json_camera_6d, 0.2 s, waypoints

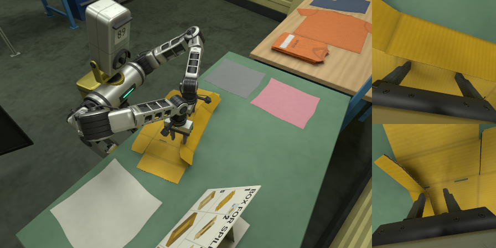R -31 67 937, -1 65 76, -92 -29 25, 45. L 15 -29 1065, -1 65 76, -33 71 -62, 110. Base. Camera 1622, 2 -65 -76
{"right": {"position": [-0.031, 0.067, 0.937], "rotation": [-0.382, 0.699, -0.605, -0.924, -0.293, 0.245], "gripper": 0.045}, "left": {"position": [0.015, -0.029, 1.065], "rotation": [0.942, 0.261, -0.210, -0.335, 0.709, -0.620], "gripper": 0.110}, "base": [0.000, 0.000, 0.000]}

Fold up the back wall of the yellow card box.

{"right": {"position": [-0.034, 0.073, 0.946], "rotation": [-0.379, 0.698, -0.608, -0.924, -0.318, 0.212], "gripper": 0.044}, "left": {"position": [0.017, -0.022, 1.075], "rotation": [0.943, 0.262, -0.206, -0.333, 0.705, -0.626], "gripper": 0.110}, "base": [0.000, 0.000, 0.000]}
